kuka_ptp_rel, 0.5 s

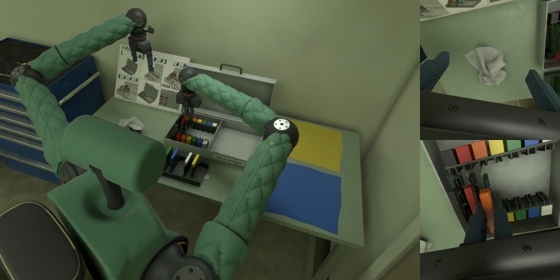R joints 100 -9 -92 80 -80 88 -116, 650 381 977, 0 0 -100, 41 -91 0, 11. L joints 158 80 -136 102 104 -108 20, 605 650 1160, 0 0 -100, 0 -100 0, 110. Torso joints 564. Base. Camera -92 -423 1835, 55 49 -68, 69 -72 3

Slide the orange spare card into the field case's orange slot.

R: PTP_REL {A1 -0.62, A2 -0.02, A3 -0.58, A4 0.17, A5 -0.48, A6 -0.52, A7 0.62}
R: GRIP(0.0)
